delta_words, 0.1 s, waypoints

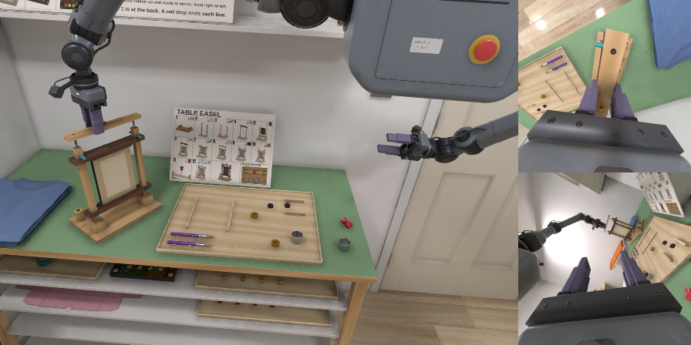R 441 487 1010, -99 -10 -3, -10 86 50, 56. L -456 432 915, 0 100 1, -80 0 60, 27. Base. Camera 1593, 3 52 85, 100 -5 0

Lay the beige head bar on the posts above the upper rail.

R right 0 tipaway 0 L down 23 tipaway 0 close 27 B500500500
